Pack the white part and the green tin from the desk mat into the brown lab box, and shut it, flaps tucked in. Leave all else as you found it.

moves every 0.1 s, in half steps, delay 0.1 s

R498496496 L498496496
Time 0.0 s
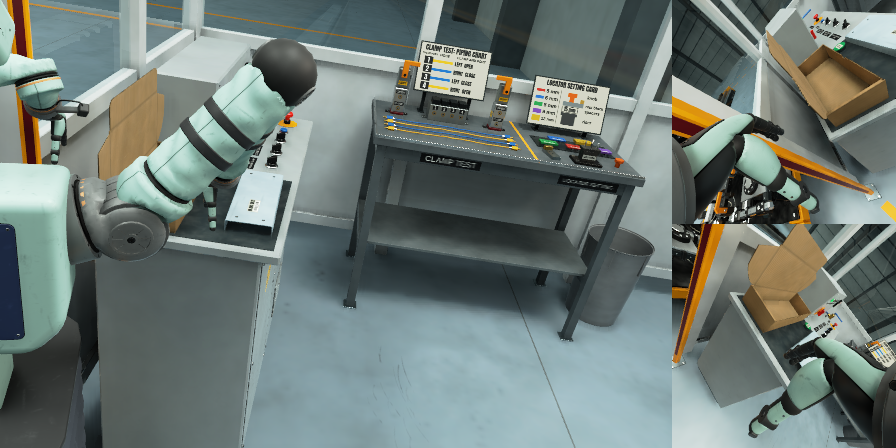C527 R460646522500600500473500596081t513490603i518589604m503590605e493550454 L376630540500600500527500404081t513510603i518411604m503410605e318572480

B499498501
B497493503
R502498498 L502498498 B494486505
B491479508
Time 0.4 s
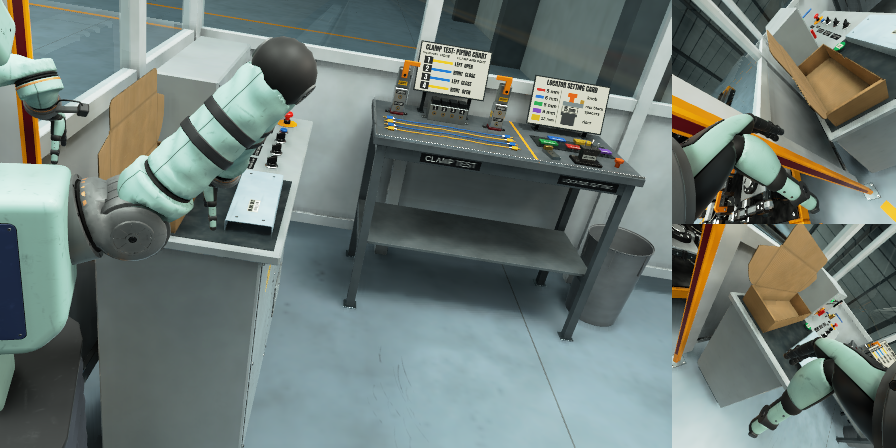C527 R461645522500600500472500596081t513490603i518589604m503590605e494550454 L376630539500600500528500404081t513510603i518411604m503410605e319572479

B489472510
B487465513
B484459515
B482454517
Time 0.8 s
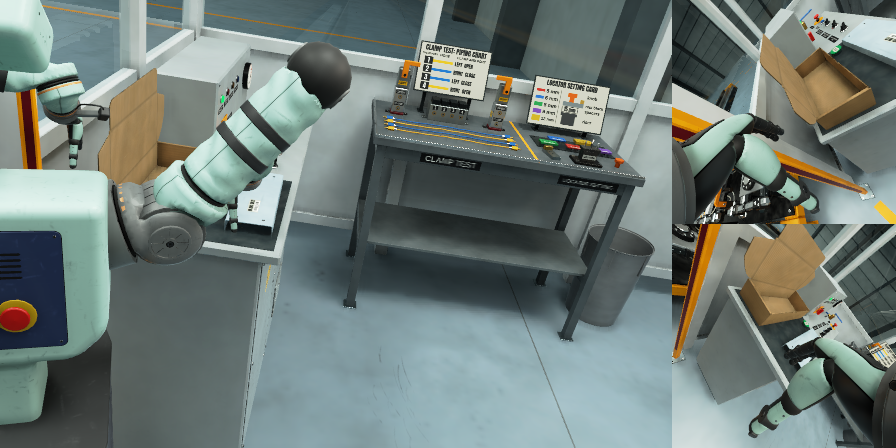C527 R472645523500600500469500595081t513490603i518589604m503590605e506550456 L387630537500600500531500405081t513510603i518411604m503410605e331572476

B480449519
B478444520
B477441521
B477439523
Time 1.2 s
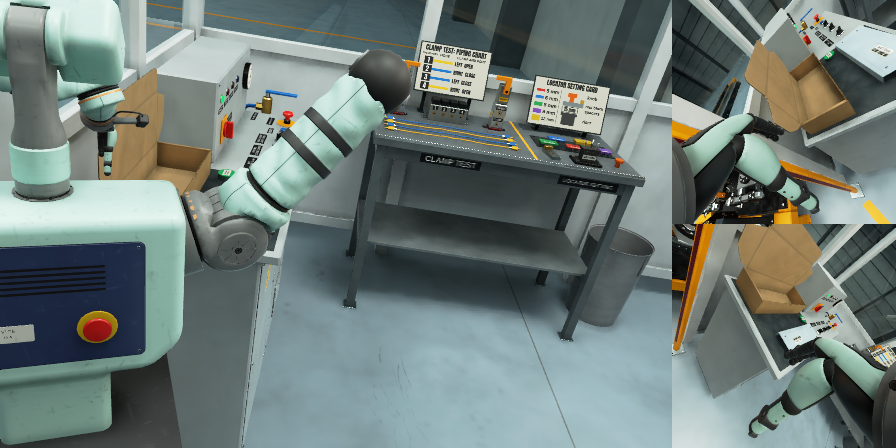C527 R491646526500600500463500593081t513490603i518589604m503590605e528550461 L405630535500600500537500407081t513510603i518411604m503410605e351572470

B476437523
B475436523
B475435524
B475435524
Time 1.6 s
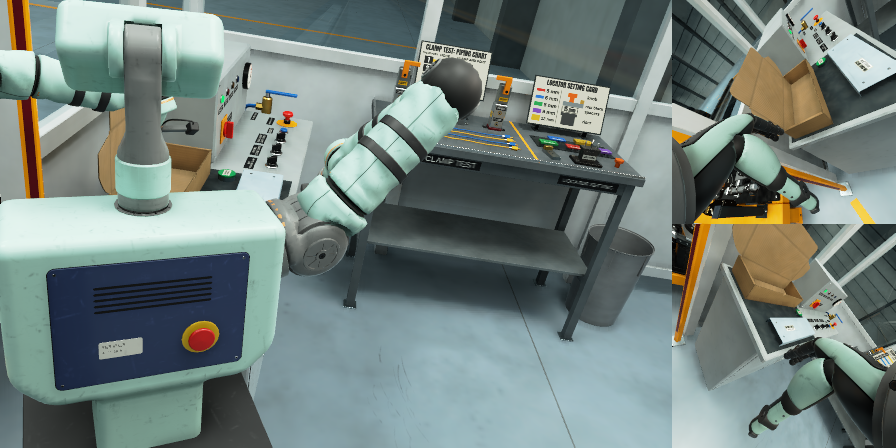C527 R513646531500600500457500590081t513490603i518589604m503590605e554550469 L428630533500600500544500410081t513510603i518411604m503410605e378572465

B476437523
B477439522
B478442521
B479446520
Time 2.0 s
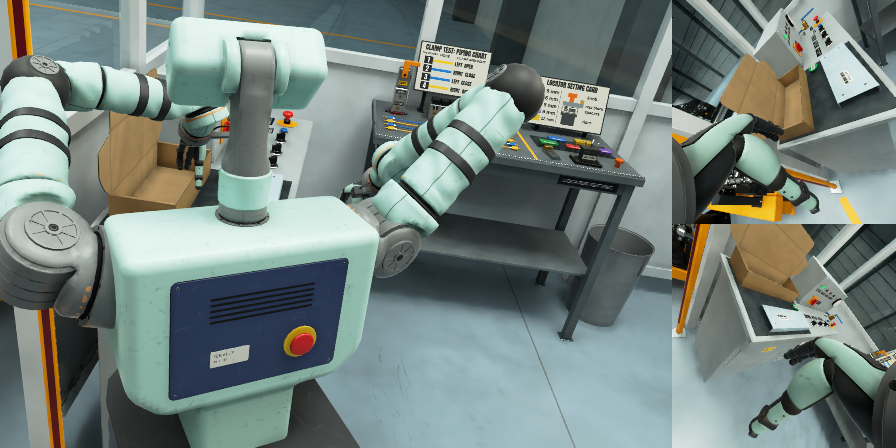C527 R535646537500600500450500587081t513490603i518589604m503590605e580550478 L449630534500600500550500413081t513510603i518411604m503410605e404572462

B480450519
B482455517
B485461514
B487467512
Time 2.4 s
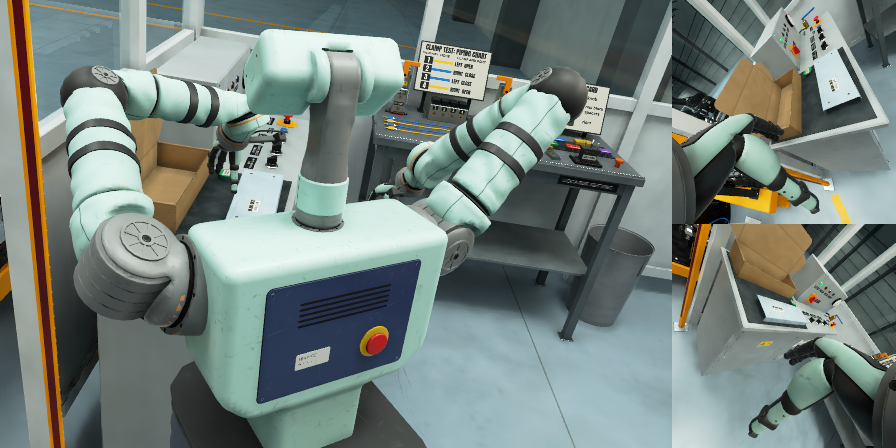C527 R551646543500600500446500584081t513490603i518589604m503590605e600550487 L466630535500600500555500416081t513510603i518411604m503410605e425572460

B489473510
B492480508
B495488505
B498495502
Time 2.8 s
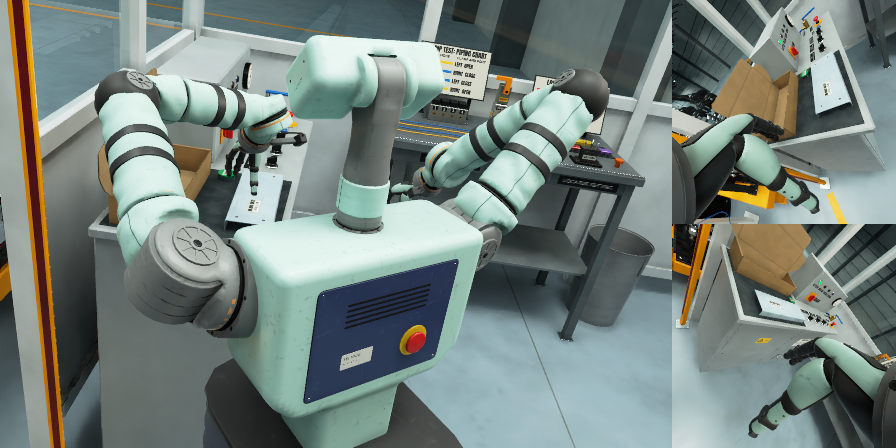C527 R559646546500600500443500582081t513490603i518589604m503590605e611550493 L474630536500600500557500418081t513510603i518411604m503410605e437572460

hold
hold
hold
hold
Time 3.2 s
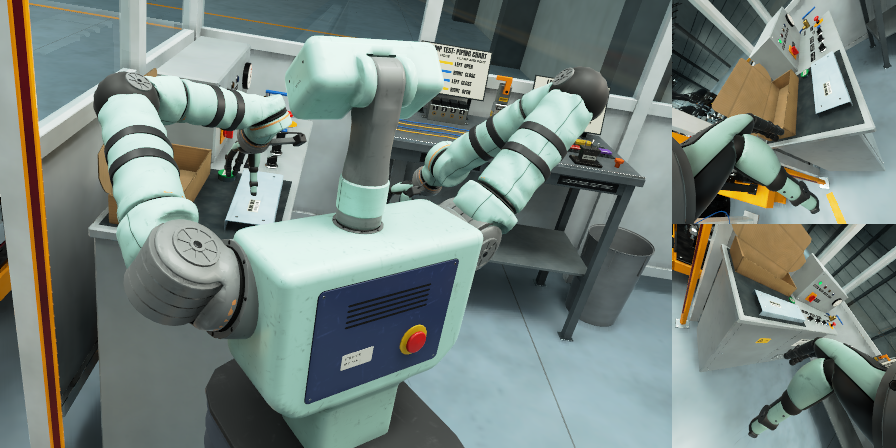C527 R558646546500600500443500582081t513490603i518589604m503590605e612550493 L473630535500600500557500418081t513510603i518411604m503410605e438572460

L506496497
hold
hold
hold
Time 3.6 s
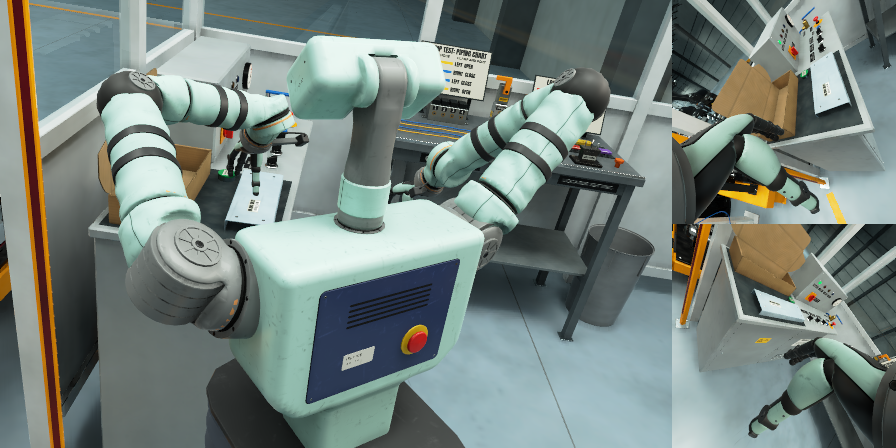C527 R559646546500600500443500582081t513490603i518589604m503590605e612550493 L474630536500600500557500418081t513510603i518411604m503410605e439572460

hold
hold
R502506498e502512504 L502506498e508498501
R500522498e505530506 L500524498e512500501
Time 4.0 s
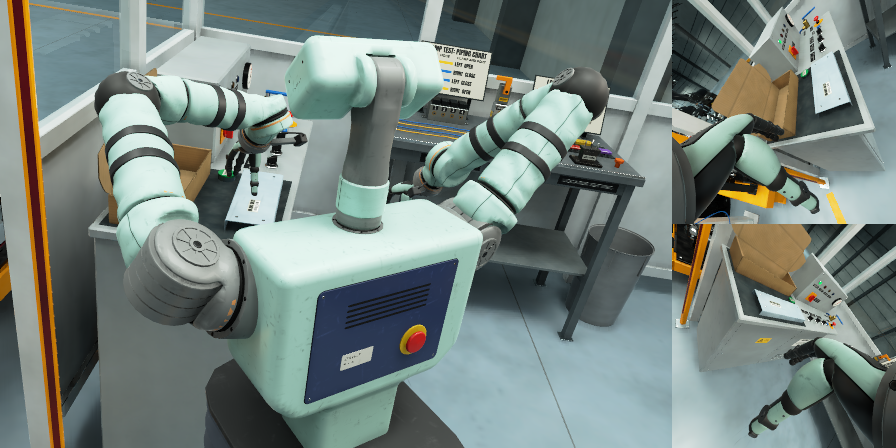C527 R559646546500600500443500582081t513490603i518589604m503590605e612550493 L474631535500600500557500418081t513510603i518411604m503410605e438572460

R500538498e505546506 L500538498e512510503
R498544498e507552505 L498544498e510518503
R498542498e504548504 L498540498e508520503
R500532496e495536494 L498530496e508516501
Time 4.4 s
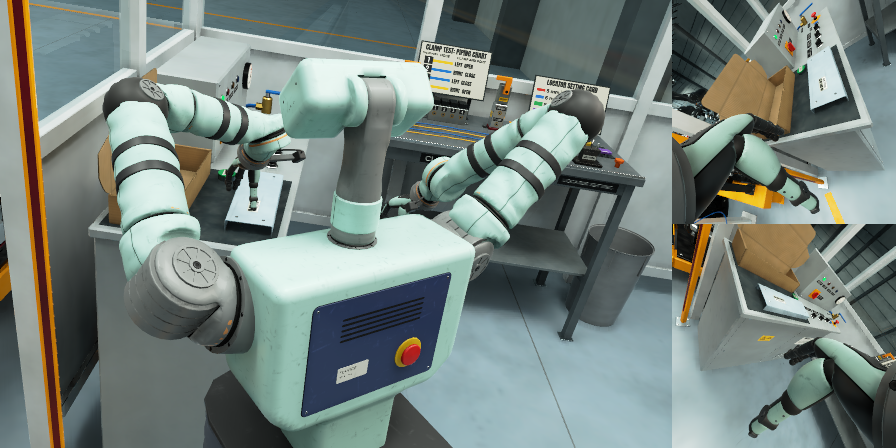C527 R559655547500600500443500582081t513490603i518589604m503590605e614560494 L474640536500600500557500418081t513510603i518411604m503410605e441574461

R501514494e488518487 L499512494e510506499
R501498494e493504491 L501496492e510496497
hold
hold
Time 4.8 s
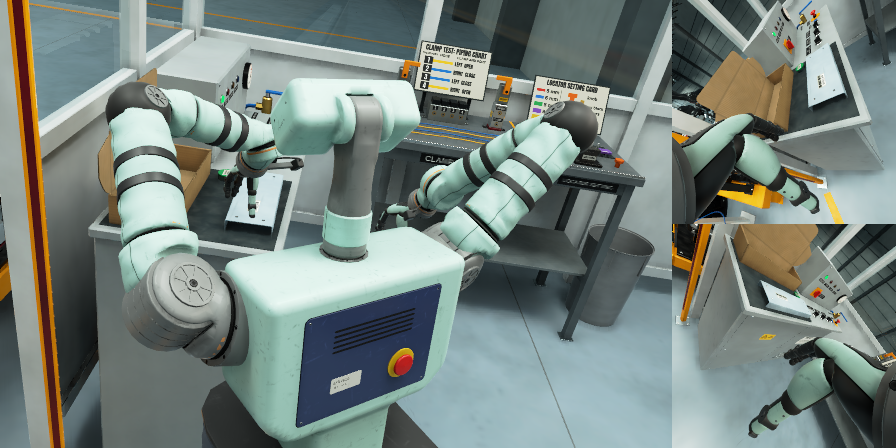C527 R559658546500600500443500582081t513490603i518589604m503590605e613564492 L474643535500600500557500418081t513510603i518411604m503410605e442575460

hold
L500500500
Lm500501500
Li498500500m500513500
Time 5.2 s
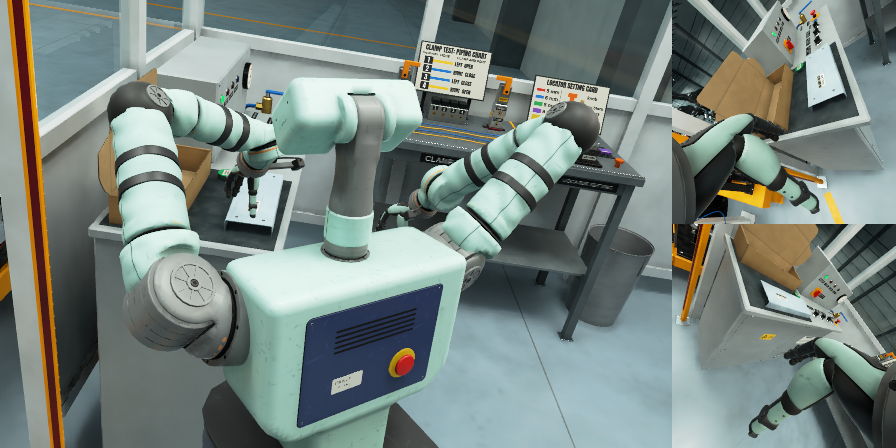C527 R559659547500600500443500582081t513490603i518589604m503590605e613564492 L474643536500600500557500418081t513510603i518411604m503411605e443575460

Li497500500m500540488
Li496500500m501546471
Li497500500m502536460
Lm502516469
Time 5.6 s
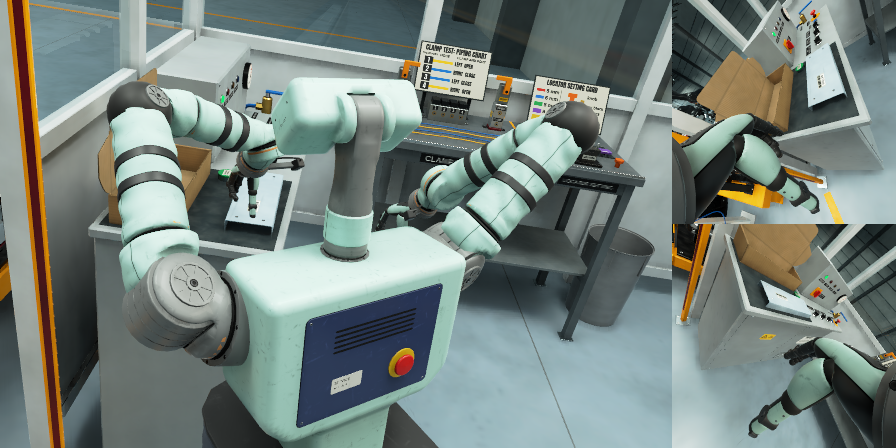C527 R559659546500600500443500582081t513490603i518589604m503590605e613564492 L474643535500600500557500418063t513510603i514411604m504459579e443575460

Li499500500
hold
Lm500500498
Rm500499500
Ri498500500m500487500
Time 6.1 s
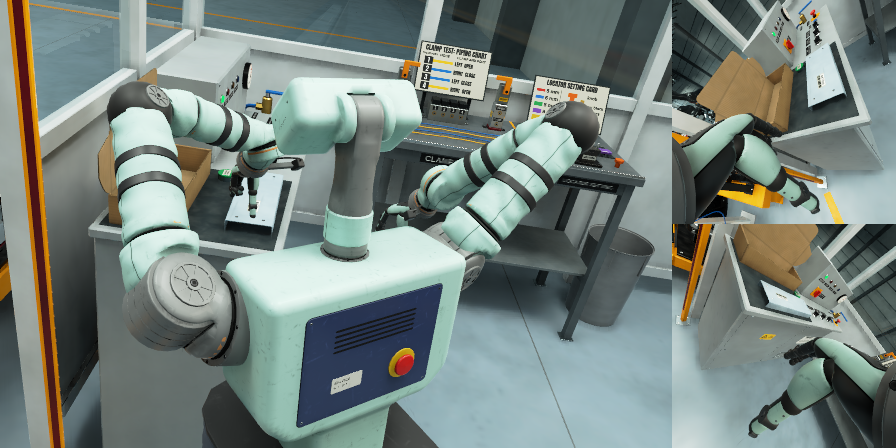C527 R559659546500600500443500582081t513490603i518589604m503590605e613564492 L474643535500600500557500418061t513511603i513411604m505463563e443575460

Ri497500500m500460488
Ri496500500m501454471
Ri497500500m502464460
Rm502484469
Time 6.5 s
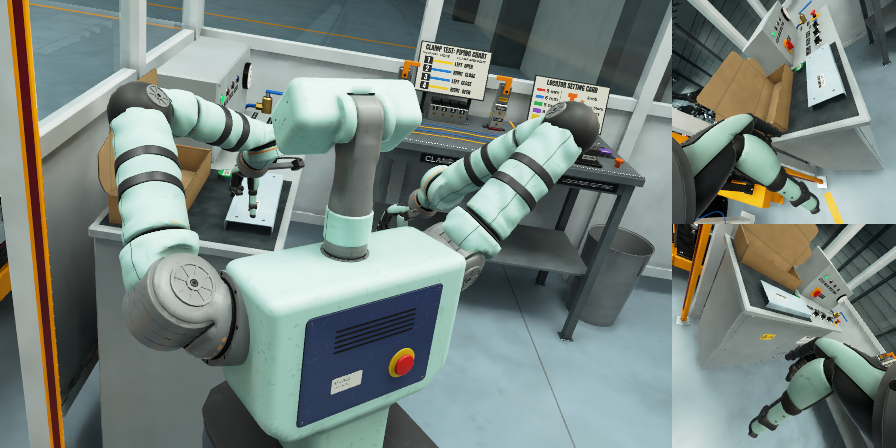C527 R559659546500600500443500582065t513490603i514589604m504546586e613564492 L474643535500600500557500418061t513511603i513411604m505463562e443575460

Ri499500500
hold
Rm500500498
L502498496500500498500
L507504493499498492500
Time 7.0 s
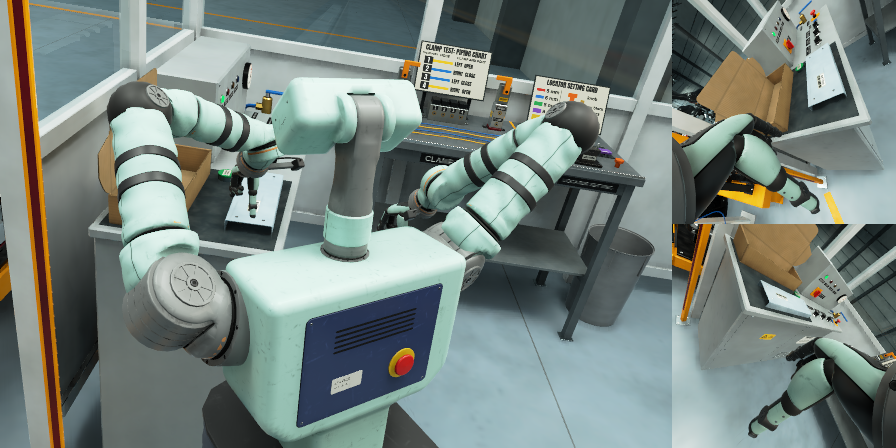C527 R559659546500600500443500582061t513489603i513589604m505537563e613564492 L474643535500600500557500418061t513511603i513411604m505463562e443575460

L517510486496496482500
L530516479492494469500e484512500
L547522473489492455500e478520500
L560520465486488443500e468530500
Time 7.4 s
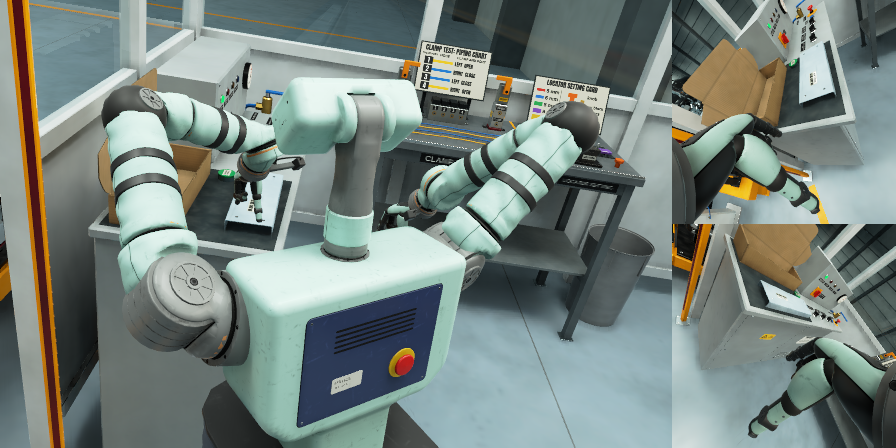C527 R559659546500600500443500582061t513489603i513589604m505537562e613564492 L478646533514599497559489420061t513511603i513411604m505463562e440577460

L570512460482482430500e455542497
L580496457479476418500e451546493
L582476457472470409500e451550491
L578450459466462399500e444558484
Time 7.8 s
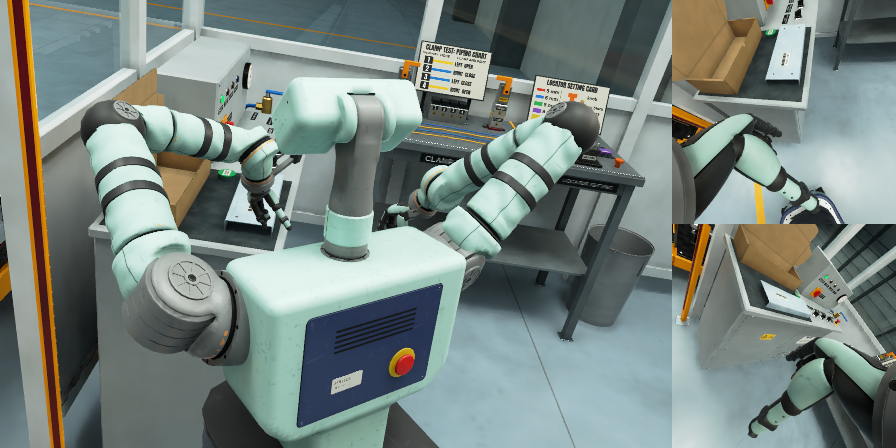C527 R559659546500600500443500582061t513489603i513589604m505537562e613564492 L496648525562578490553450432061t513511603i513411604m505463562e432584460

L563424467460456394500e439568479
L540404477453452389500e439574473
L509388491445446385500e437576463
L472382505436444382500e441586458
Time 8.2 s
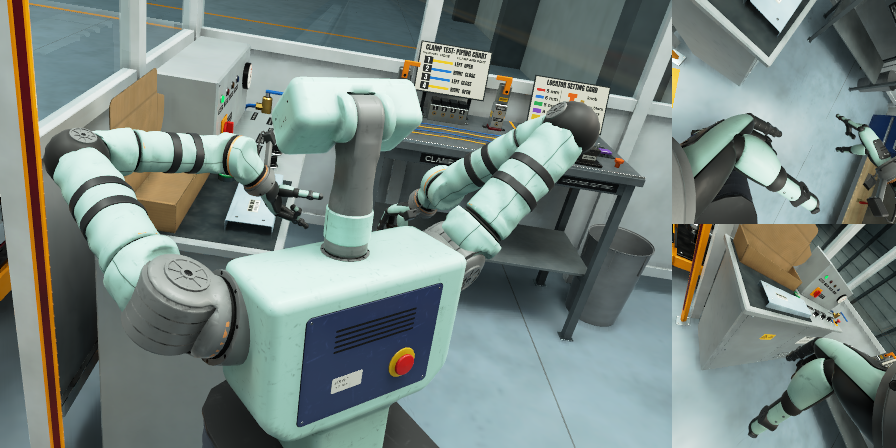C527 R559659546500600500443500582061t513489603i513589604m505537562e613564493 L511631519599509506511407466061t513511603i513411604m505463562e419597455

L435388515430444381500e444588450
L400408521424446382500e447584440
L374434522420448384500e452582431
L357466518417450387500e460580428
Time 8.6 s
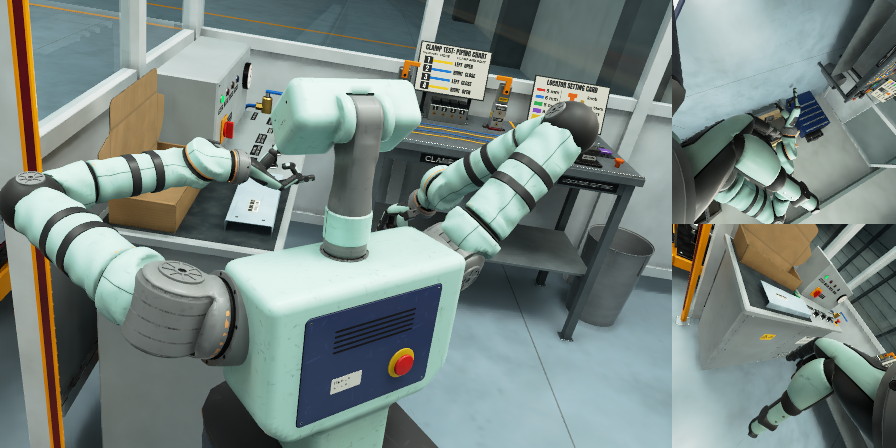C527 R559659546500600500443500582061t513489603i513589604m505537562e613564492 L497606524563449558435424503061t513511603i513411604m505463562e407612443

L354500506417456391500e467576423
L358532494416460395500e473568421
L373556478416464401500e481560420
L393574462419468409500e487552421
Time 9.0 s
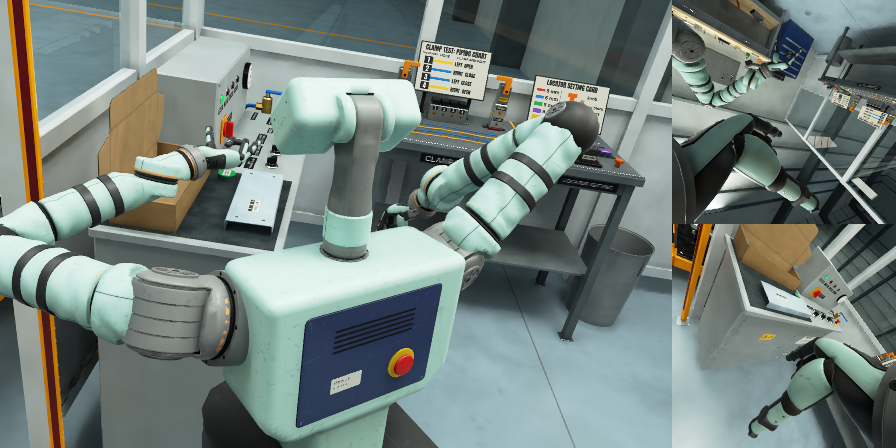C527 R559659546500600500443500582061t513489603i513589604m505537562e613564492 L464606528499478598400500499061t513511603i513411604m505463562e399626426

L416580447422470416500e491540422
L438584437425474422500e494532426
L460582428430478431500e498526432
L475574424435482441500e499516434
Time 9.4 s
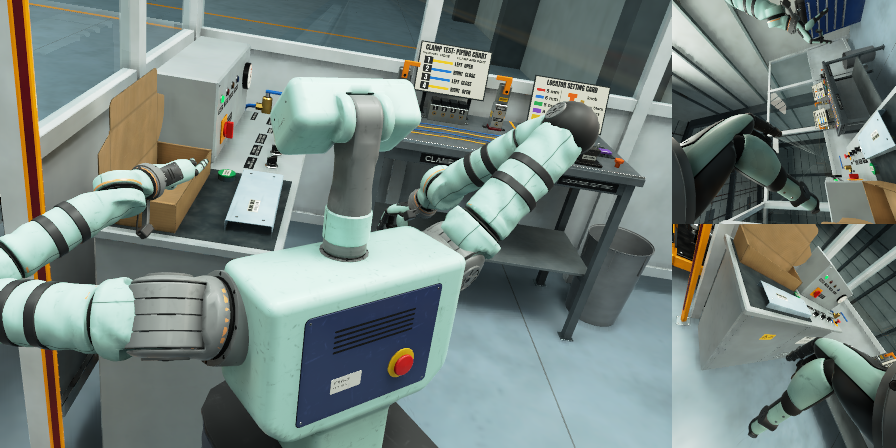C527 R559659546500600500443500582061t513489603i513589604m505537562e613564492 L444626517484544588422549461061t513511603i513411604m505463562e397635409

L489564423442484448500e501506441
L500554426447488456500e502504449
L504544431454490463500e503502457
L507532441460492470500e502498466
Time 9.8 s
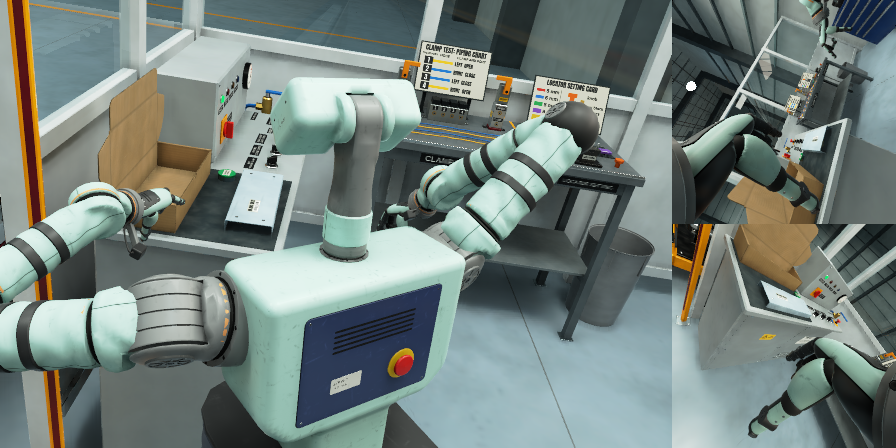C527 R559659546500600500443500582061t513489603i513589604m505537562e613564493 L441642500501581558450551430061t513511603i513411604m505463562e397638396

L509524453469496477500e503500475
L508516465478498486500e502498484
L505506477485498492500e501498494
L503500490e500498498
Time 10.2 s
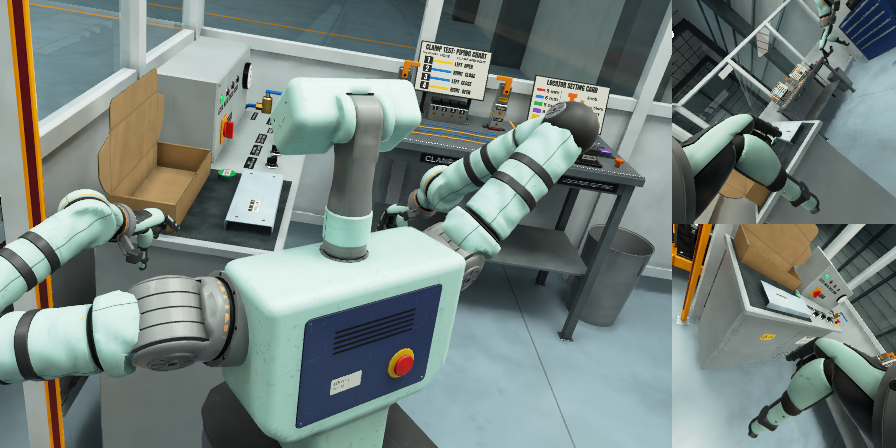C527 R559659546500600500443500582061t513489603i513589604m505537562e613564493 L443648488515591538461541417061t513511603i513411604m505463562e398638389

hold
hold
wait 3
L502496496
hold
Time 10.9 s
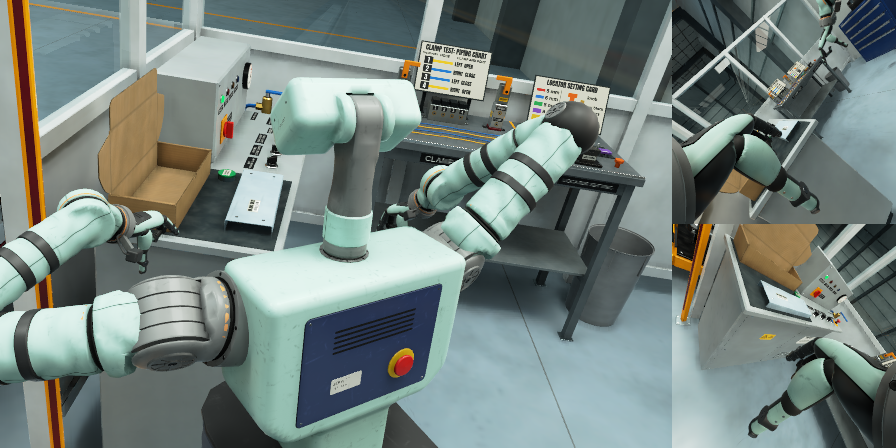C527 R559659546500600500443500582061t513489603i513589604m505537562e613564493 L444649487516592536462539416061t513511603i513411604m505463562e398637389

L502496498
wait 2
R500498498
R492498499500496502500
R474500501502488504500e518526520
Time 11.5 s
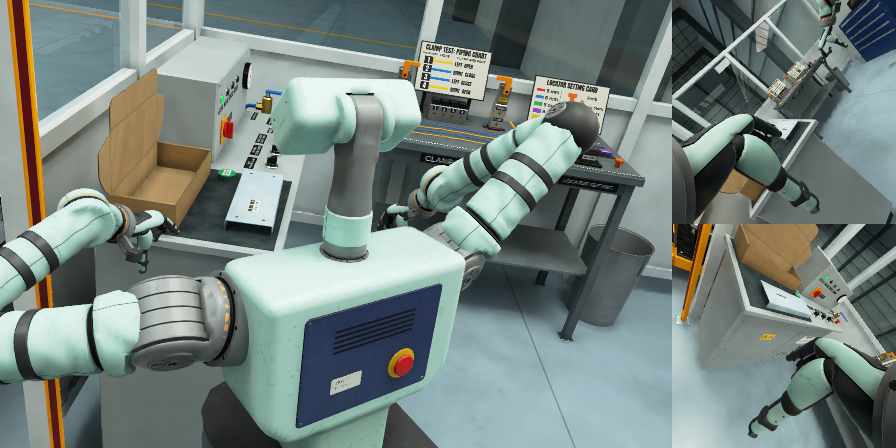C527 R558659546500600500443500582061t513489603i513589604m505537562e613565493 L444648487516592536462539416061t513511603i513411604m505463562e398637389

R454502501505480507500e536550536
R436502501505472511500e542570548
R417498497506464513500e539590560
R400492491508458515500e528606571
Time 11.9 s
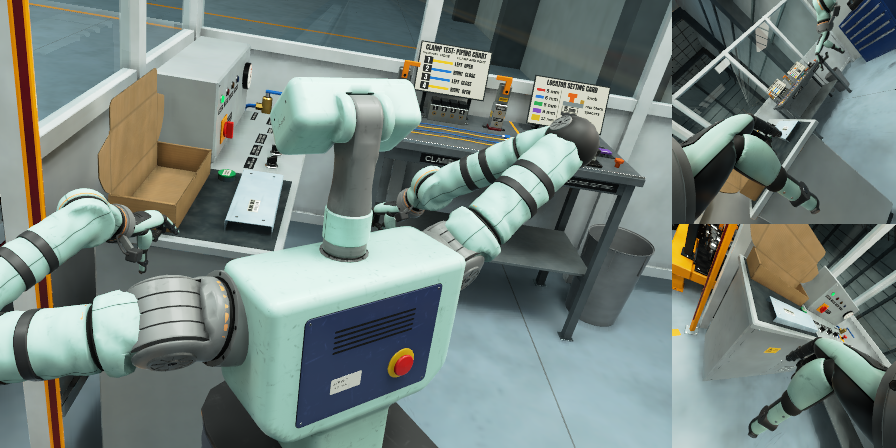C527 R549659547495600502432495573061t513489603i513589604m505537562e620574500 L444648487516592536462539416061t513511603i513411604m505463562e398637389

R393484482510454517500
R392476472512452519500
R398468467512454519500
R409466464512456517500
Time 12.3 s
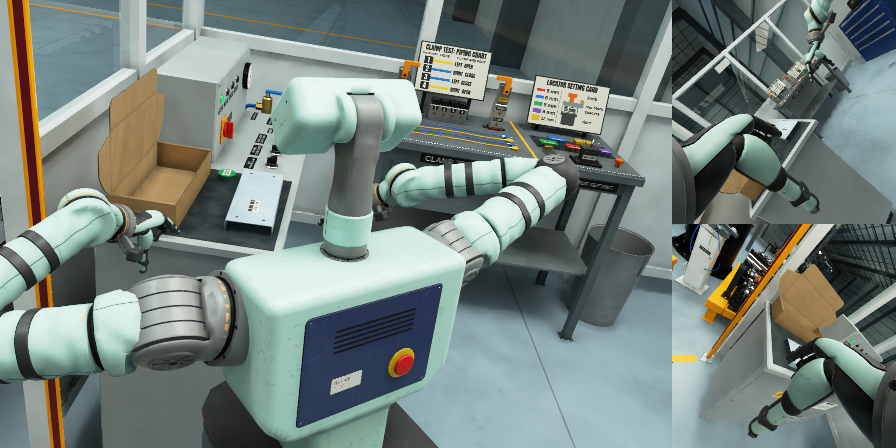C527 R525657544482598504413482545061t513489603i513589604m505537562e623599516 L444649487516592535462539416061t513511603i513411604m505463562e398637389

R429468464510464513500
R450474471507474511500
R474484483505484507500
R491494491
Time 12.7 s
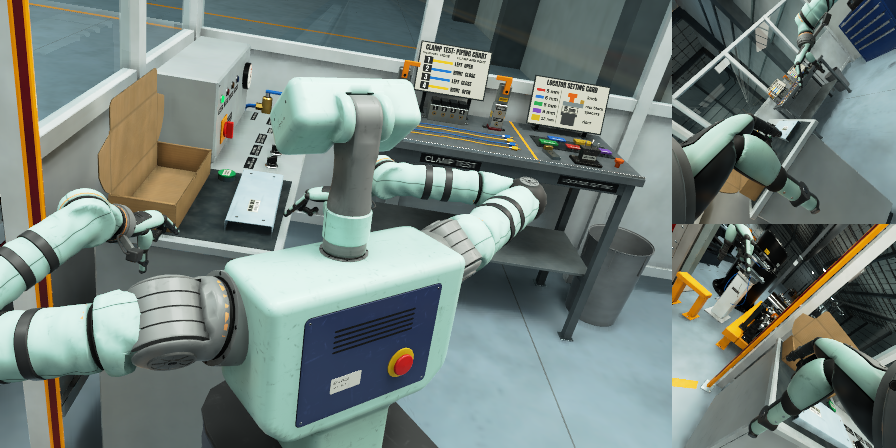C527 R508650537471596505406471518061t513489603i513589604m505537562e616614526 L444649487516592535462539416061t513511603i513411604m505463562e398637389

R500496496
hold
hold
hold
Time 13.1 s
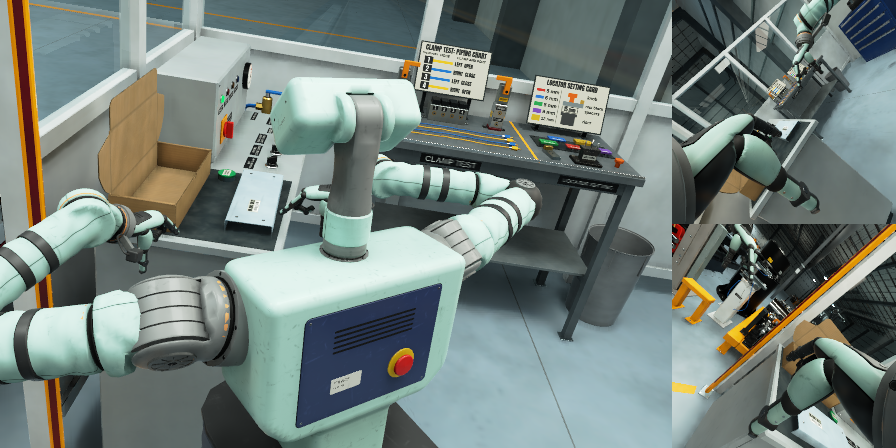C527 R507650536470595505406469515061t513489603i513589604m505537562e616615527 L444649487516592536462539416061t513511603i513411604m505463562e398637389

hold
R502496498
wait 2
R502496498
B500498501
B502495503
B504490507
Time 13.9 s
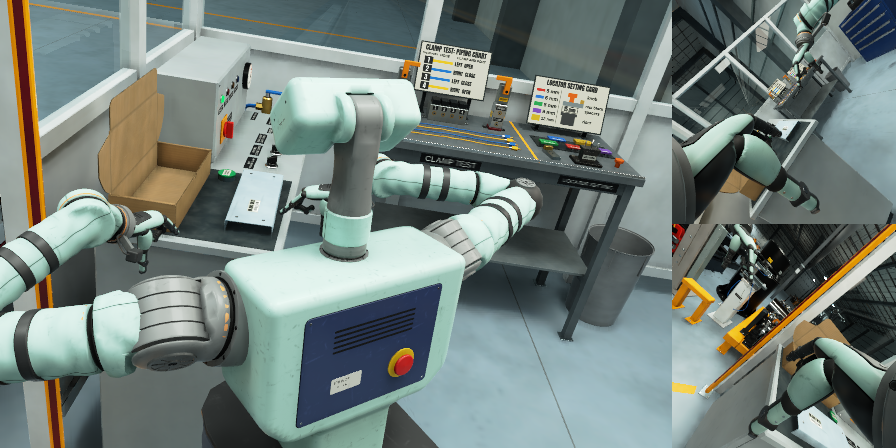C527 R507649536470595505406469515061t513489603i513589604m505537562e616615527 L444649487516592536463539416061t513511603i513411604m505463562e398637389

B505485510
B506479514
B508474517
B510470520
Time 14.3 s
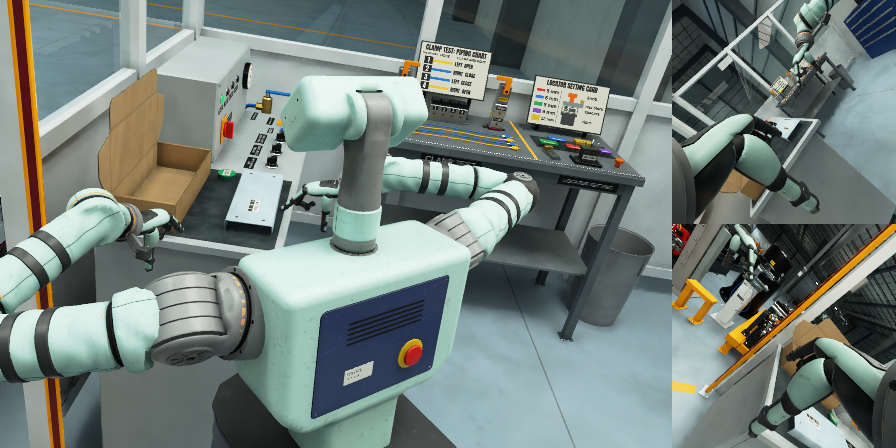C527 R508649542470595504405469512061t513489603i513589604m505537562e617615535 L446649490515592536466539415061t513511603i513411604m505463562e403637390

R504498500 B512466523
B513461526
B515457529
B516453532
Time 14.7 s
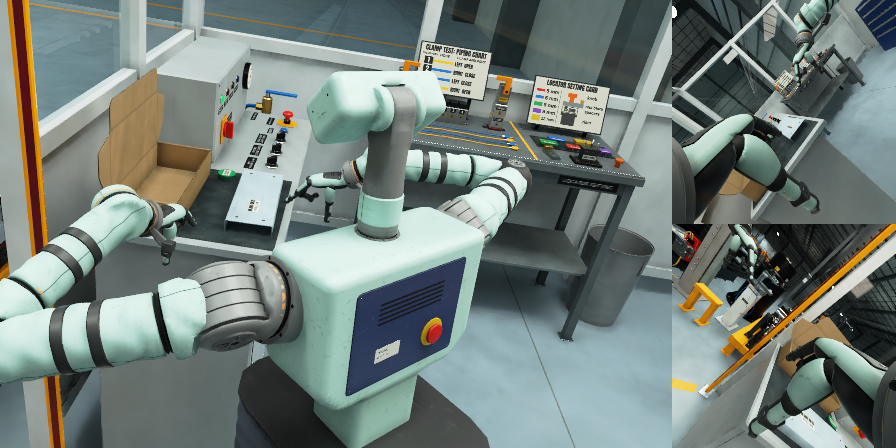C527 R509649554469595502405469504061t513489603i513589604m505537562e618615554 L451649498512592537472539412061t513511603i513411604m505463562e415637395

B517449534
B519446536
B520443538
B521440540
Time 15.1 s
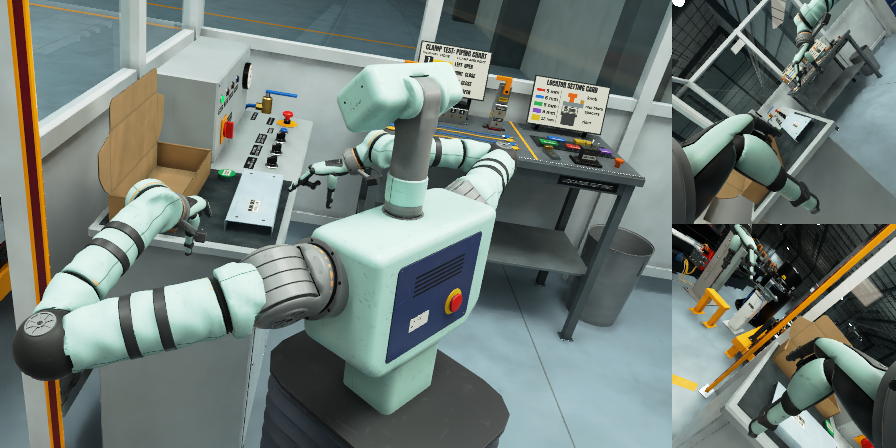C527 R509649571469595498405469494061t513489603i513589604m505537562e617615583 L458648510508592538482539410061t513511603i513411604m505463562e432637403

B522438542
B523437543
B524435544
B524433545
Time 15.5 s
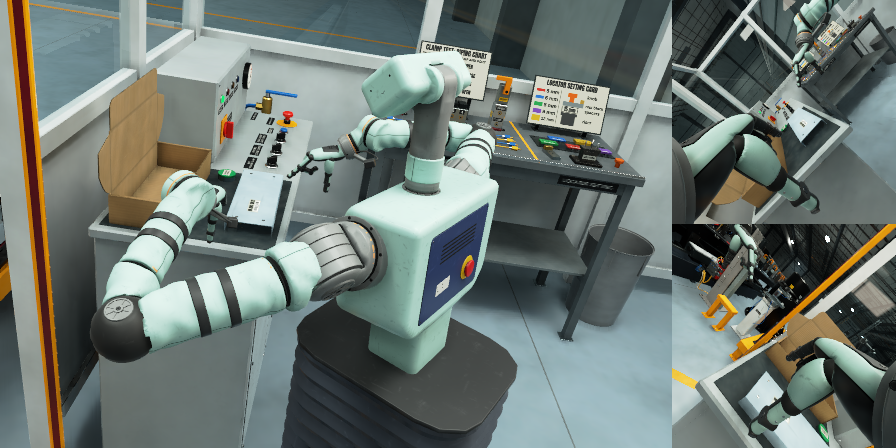C527 R506650592470595494407469482061t513489603i513589604m505537562e612615617 L464648525503592539494539408061t513511603i513411604m505463562e452637415

B524432545
B524432546
B524432546
B524433545
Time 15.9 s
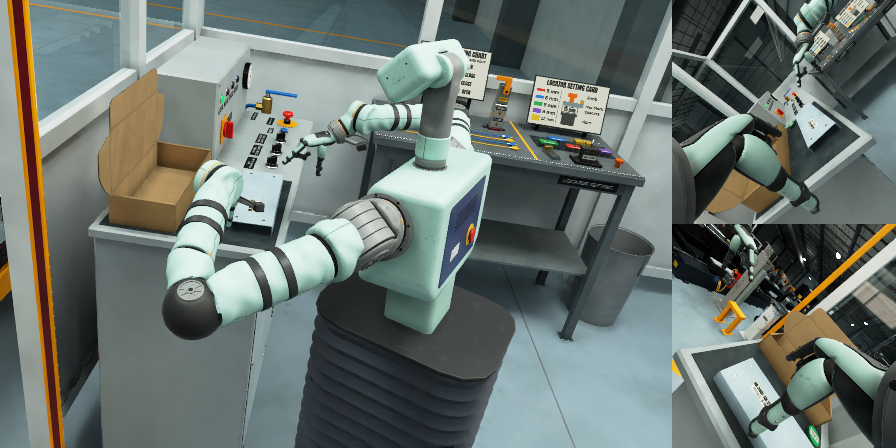C527 R501650615471595490410469469061t513489603i513589604m505537562e602615654 L468648542497592539507539408061t513511603i513411604m505463562e472637431

B524433545
B524434545
B524436544
B523437542
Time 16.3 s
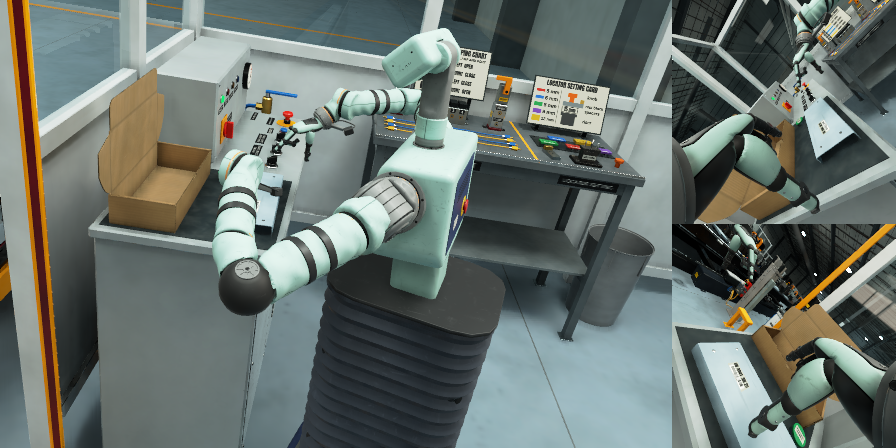C527 R490650638473595485416469455061t513489603i513589604m505537562e582615697 L470648561491592538521539410061t513511603i513411604m505463562e493637454

B521439541
B520442539
B519445537
B518448535
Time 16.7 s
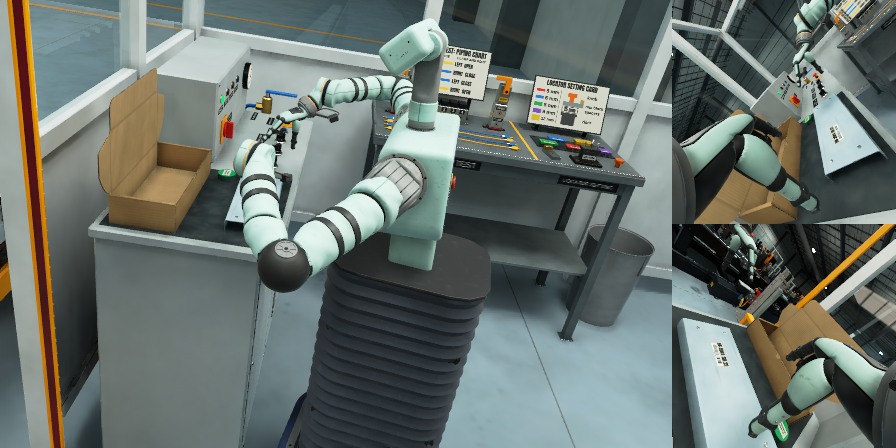C527 R481650653475595482422469446061t513489603i513589604m505537562e568615718 L469648574487592537531539413061t513511603i513411604m505463562e502637468

B517451533
B516455530
B515459528
B513463525
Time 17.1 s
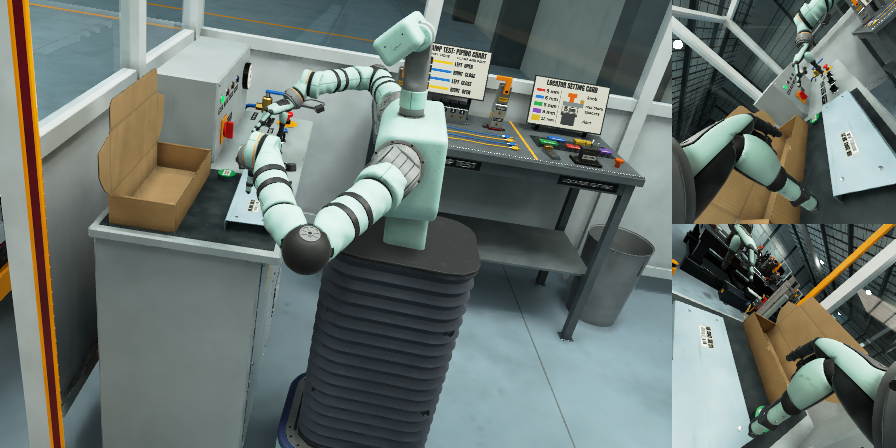C527 R471650666477595480427469439061t513489603i513589604m505537562e551615740 L467648586483592535539539417061t513511603i513411604m505463562e511637485

B511467522
B509472519
B507477515
B506482512
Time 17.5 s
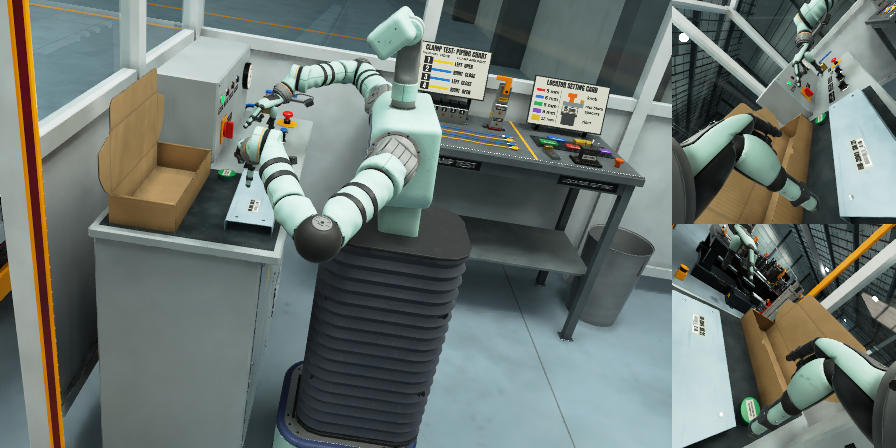C527 R464650674478595478432469434061t513489603i513589604m505537562e538615753 L465648594481592534545539419061t513511603i513411604m505463562e516637496

B504486509
B503492505
B501497502
hold
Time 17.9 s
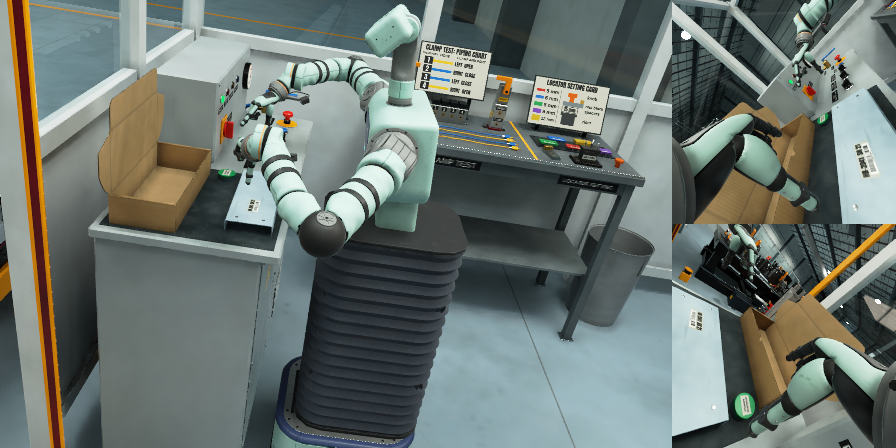C527 R462650677478595478433469432061t513489603i513589604m505537562e532615759 L464648597480592533547539420061t513511603i513411604m505463562e518637501

hold
hold
hold
hold
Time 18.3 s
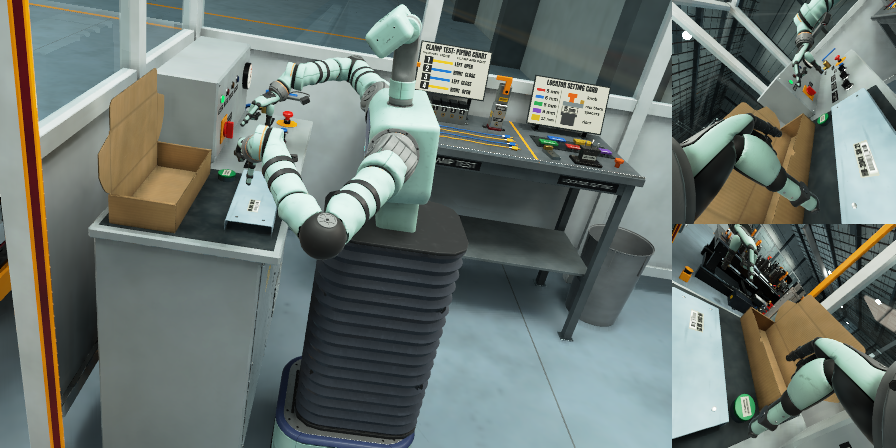C527 R462649676478595478433469432061t513489603i513589604m505537562e532615759 L465648596480592534547539421061t513511603i513411604m505463562e518637501

R502514500t500505501i500495501 L502512500t500495501i500505501
R504532498t500509500i500490499 L504532498t500491500i500510499
R503556494t500512495i500489495 L503558494t500489495i500511495
R503578494t500513489i500488488 L501578492t500487489i500512488
